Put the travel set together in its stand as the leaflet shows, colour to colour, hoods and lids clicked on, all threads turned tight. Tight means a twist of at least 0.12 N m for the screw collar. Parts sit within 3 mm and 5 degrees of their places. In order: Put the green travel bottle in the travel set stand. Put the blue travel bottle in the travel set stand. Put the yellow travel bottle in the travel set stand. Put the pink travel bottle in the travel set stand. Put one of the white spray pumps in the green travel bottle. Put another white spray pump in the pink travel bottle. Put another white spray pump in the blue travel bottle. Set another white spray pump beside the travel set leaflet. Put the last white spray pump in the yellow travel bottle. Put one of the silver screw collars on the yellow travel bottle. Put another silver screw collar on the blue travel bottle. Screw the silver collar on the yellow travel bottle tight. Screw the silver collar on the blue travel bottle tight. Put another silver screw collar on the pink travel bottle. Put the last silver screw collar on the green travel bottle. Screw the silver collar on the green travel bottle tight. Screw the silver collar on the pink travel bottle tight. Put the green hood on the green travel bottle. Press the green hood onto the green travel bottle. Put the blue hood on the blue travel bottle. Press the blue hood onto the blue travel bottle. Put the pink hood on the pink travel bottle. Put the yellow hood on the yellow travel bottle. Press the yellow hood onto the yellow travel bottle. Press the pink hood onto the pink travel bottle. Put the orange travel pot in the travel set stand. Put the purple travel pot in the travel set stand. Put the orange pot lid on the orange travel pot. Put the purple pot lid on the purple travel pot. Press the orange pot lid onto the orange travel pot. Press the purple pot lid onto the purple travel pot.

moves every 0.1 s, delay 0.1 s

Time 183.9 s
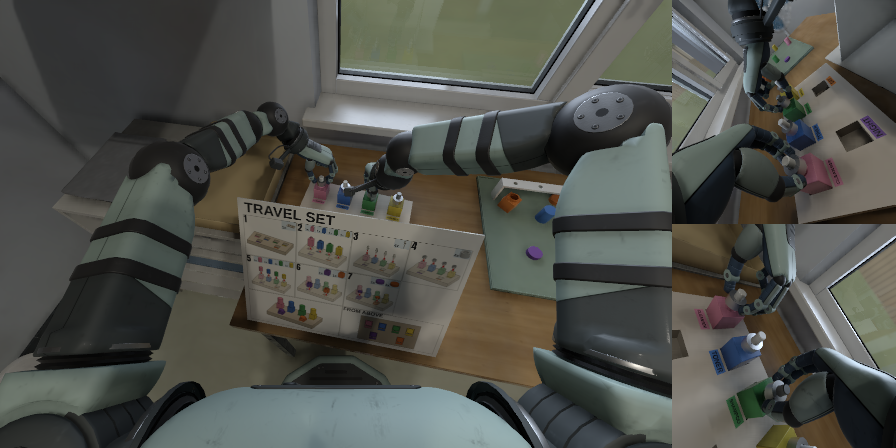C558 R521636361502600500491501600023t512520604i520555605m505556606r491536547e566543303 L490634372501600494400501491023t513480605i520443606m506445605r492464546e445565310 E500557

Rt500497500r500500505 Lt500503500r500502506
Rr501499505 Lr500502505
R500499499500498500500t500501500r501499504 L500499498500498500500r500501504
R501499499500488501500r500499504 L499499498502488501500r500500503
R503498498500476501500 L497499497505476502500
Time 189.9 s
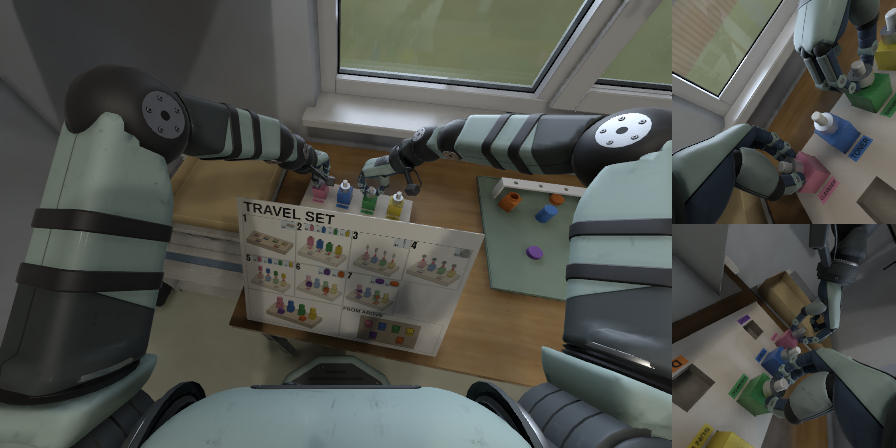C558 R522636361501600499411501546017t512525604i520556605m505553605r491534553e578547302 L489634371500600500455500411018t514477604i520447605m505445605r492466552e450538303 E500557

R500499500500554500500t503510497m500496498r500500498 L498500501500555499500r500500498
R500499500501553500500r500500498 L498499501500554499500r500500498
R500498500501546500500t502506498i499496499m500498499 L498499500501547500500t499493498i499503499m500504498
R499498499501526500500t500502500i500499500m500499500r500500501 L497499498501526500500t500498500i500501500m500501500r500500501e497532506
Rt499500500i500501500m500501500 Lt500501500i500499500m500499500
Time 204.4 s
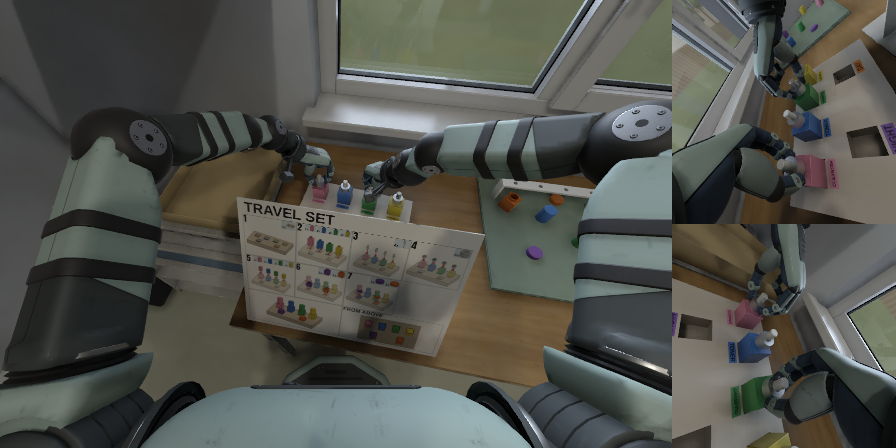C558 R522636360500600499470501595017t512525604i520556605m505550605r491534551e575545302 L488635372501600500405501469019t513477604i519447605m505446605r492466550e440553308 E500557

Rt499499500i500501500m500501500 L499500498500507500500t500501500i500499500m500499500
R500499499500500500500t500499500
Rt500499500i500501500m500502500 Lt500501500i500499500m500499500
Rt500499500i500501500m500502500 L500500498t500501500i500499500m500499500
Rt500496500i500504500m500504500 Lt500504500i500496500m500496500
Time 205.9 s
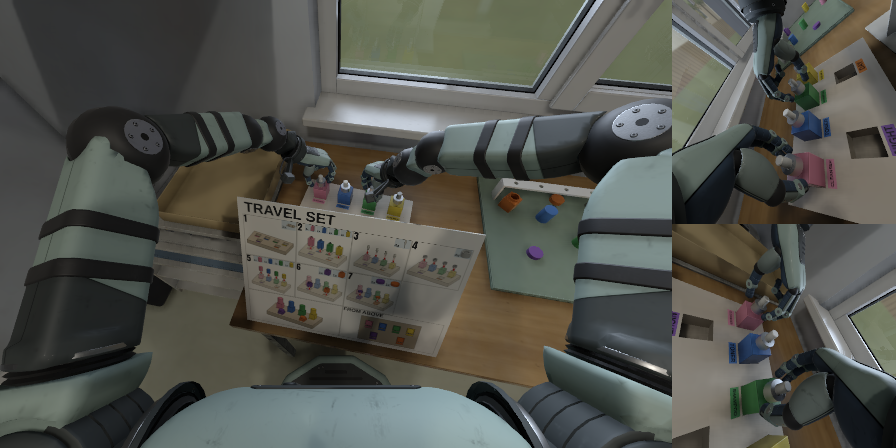C558 R522636361500600499444501583035t512516605i520563606m505563606r491534555e579546301 L488635372501600500417501444035t513484604i520437605m506437606r492466556e439546306 E500557

R500500500500450500500t501503500i500496500m500497500 L501499498500450501500t500498500i500503500m500503500
R500500499500450500500t501505500i500494500m500494500 L501499499501451500500t500495500i500505500m500506500e523495500
R499500498500450500500t500505500i500494500 L501499499501451500500i500505500
R499499499500449500500t500505500i500493500m500494500 L500499499500450500500t500496500i500505500m500506500
R499499498500455500500t500504500i500493500m500494500 L500499499500455501500t500496500i500505500m500506500
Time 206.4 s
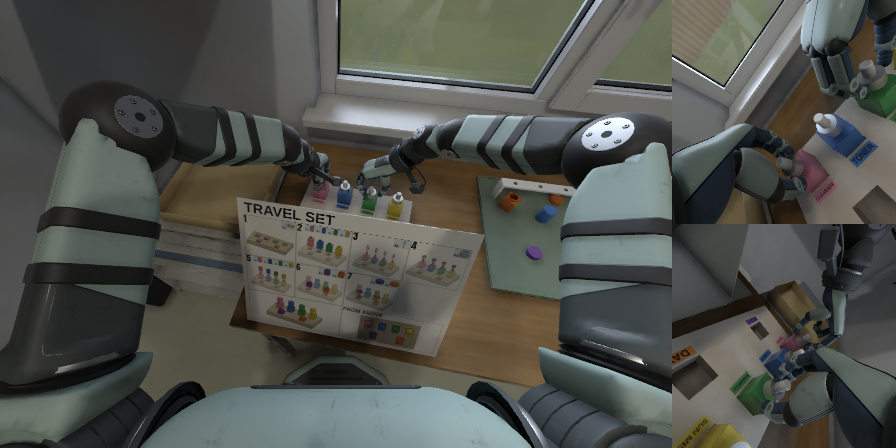C558 R522637361500600500401501517027t513519605i520558606m505559606r491534555e574551304 L489635371501600500483500401027t513481604i520441605m505441606r492466556e447543305 E500557

R499499498500474499500t500504500i500493500m500494500 L500499499500473501500i500505500m500506500
Rt500499500i499499499m500494499 Lt500496500i500505500m500501500
R500499497500499500500i499499499m500494500 Lt500499500i500501500m500502499
R500499498500503500500m500496500 L499500498500503500500t501494499i500502499m500504498r500500499
R500500499500512500500t500508498i500495499m500499499 L499500499500511500500t501491498i499503499m499506498r500500497
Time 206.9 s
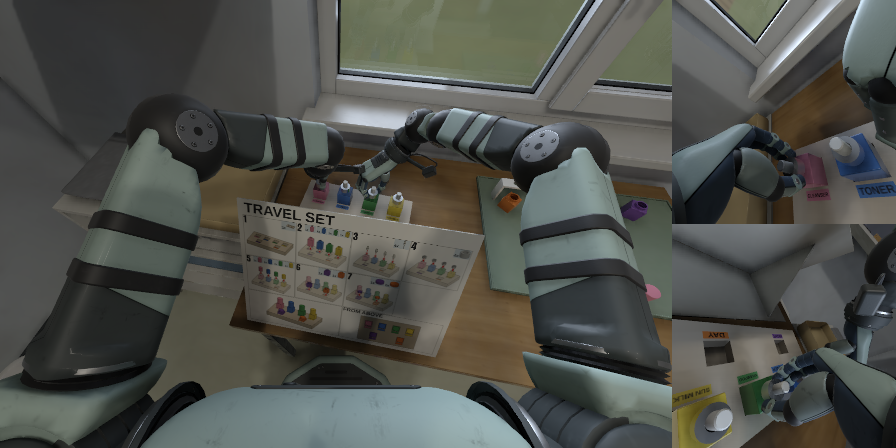C558 R522637361500600500403500475020t513519605i520554606m505550606r491534555e566556307 L489635371500600500524500403021t512479605i520446606m506445606r492466556e458546305 E500557

R500500499500524500500t501513498i499492499m500498498r500500498 L499500499500523500500
R500500498500538500500t501512498i499493499e528489490 L498500499500538500500t501491498i499504499
R500499498500549500500t502510498m500497498r500500498 L498500499500549499500i500505499r500500498
R500499497500553500500t503510498i499492498m500496498r500500498 L498500499500554499500t500490497m500506498r500500498
R500500498501554500500t503511497i499491497m500495498r500500498 L498500500500555499500t499489497i499506498r500500498
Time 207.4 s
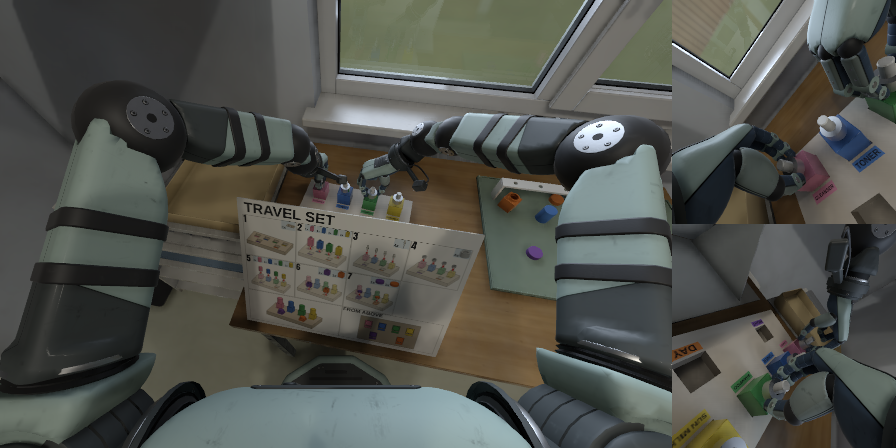C558 R522637361501600499403501526017t511522605i520554606m505551605r491534553e576550303 L489635371500600500475500403019t513477604i520446606m505447605r492466552e446542305 E500557

R500500499501555500500t504512497r500500498 L498500500500555499500r500500498
R500500500501555500500i498491497r500500498 L498500500500555499500i499506498r500500498
R499500500501554500500r500500498 L499500500500555499500r500500498
R499499500501547500500t502508498i499494498m500497499e468500510 L498500500501548500500t500493498i500504499m500504498
R499499499501527500500t500502500i500499500m500499500r500500501 L498500499501527500500t500498500i500501500m500501500r500500501
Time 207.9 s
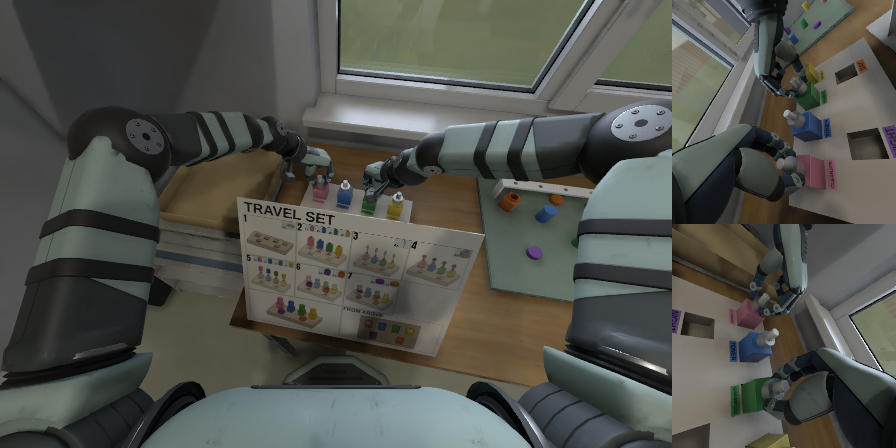C558 R522637361501600499468501595017t512522605i521553606m506550605r491534550e575545302 L489635372501600500405501467018t513477604i520447605m505447606r492466549e440553308 E500557

Rt499500500i500501500m500501500 Lt500501500i499500500m500499500
Rt500499500 Li499500500
R500499499i500501500m500501500 Lt499501500i500499500m500499500
Rt500499500i500501500m500501500 Lt499501500m500498500
Rt500496500i500504500m500504500 L500500499t499504500i500496500m500496500
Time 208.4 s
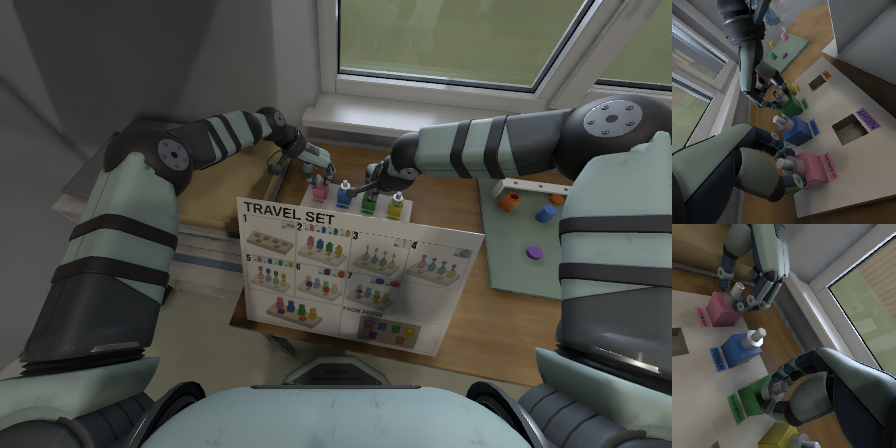C558 R522636361501600500491500600020t511520605i521555606m506551605r491534551e570545304 L488635372501600501400501491022t514479605i520444606m504445606r492466550e442559309 E500557

Rt501493500i500508500m500510500r500500502 Lt499507500i500491500m500490500r500500502
Ri499508499m500510500r500500503 Lt499505500i500493500m500493500r500500504
Rt501497500m500508500r500500503 Lm501496500
Rt501500500r500500502 Lr500500503
R500499499500495500500r500500502 L500499498500495500500
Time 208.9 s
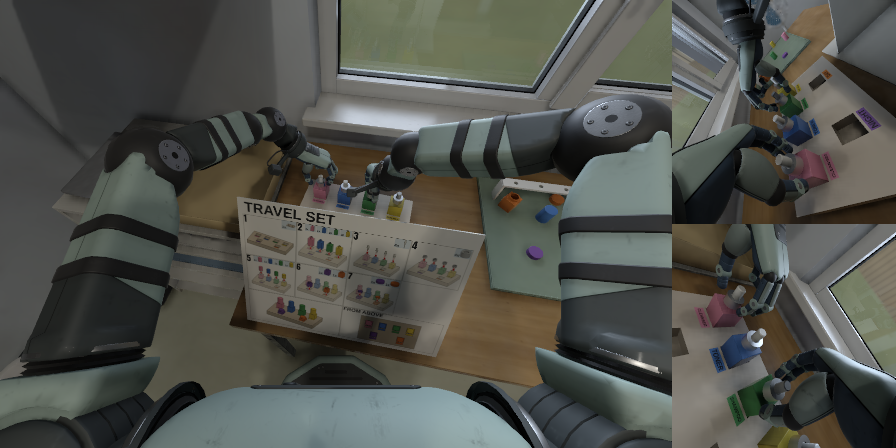C558 R522636361501600500490500600036t512514605i520563605m506562605r491534554e570545304 L488635372501600500400501490035t513484605i520437606m505437606r492466553e442559309 E500557

R500500499500481500500 L500499498500481500500
R500500499500467500500i500499500 L500498498500467500500r500500501e488475494
R500499499500457500500 L501498497500457500500
R500498499500452500500 L501498497500453500500
R500499500500450500500 L500499498500451501500
